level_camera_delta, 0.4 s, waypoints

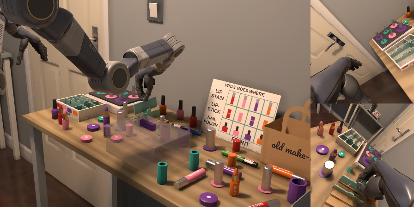R -31 440 1320, 0 100 1, -71 0 71, 0, tips 15 40 123, 24 53 125, 6 53 125, -10 40 63, -21 39 56. L -493 347 1492, 0 100 0, -70 0 -72, 96, tips 15 12 123, 21 -106 124, 4 -106 125, -13 -107 122, -28 -104 102. Base. Camera 539, 1 33 94, 100 -2 0

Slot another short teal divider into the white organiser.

R500474500500500500500t502515494i498492497m500492496r500500496l500500497 L500500500
